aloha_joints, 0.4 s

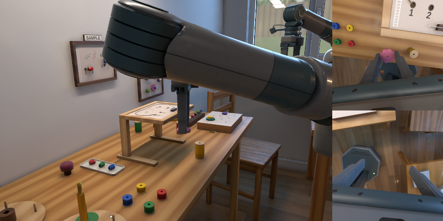R joints 129 68 -89 131 -54 107 -112, 363 -340 247, 0 0 -100, 0 -100 0, 128. L joints 130 65 -113 132 111 -90 96, 414 330 144, 0 1 -100, 54 -84 -1, 40. Torso joints 554. Base. Camera -62 858 380, 70 -67 -25, -70 -72 -3
[2.265, 1.139, -1.964, 2.312, 1.937, -1.579, 1.680, 0.31, 2.245, 1.185, -1.559, 2.279, -0.946, 1.869, -1.949, 1.00, 0.554, 0.000, 0.000, 0.000]

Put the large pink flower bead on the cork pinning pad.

[2.185, 0.792, -1.923, 2.236, 1.971, -1.405, 1.925, 0.23, 2.245, 1.186, -1.558, 2.280, -0.944, 1.869, -1.948, 1.00, 0.554, 0.000, 0.000, 0.000]
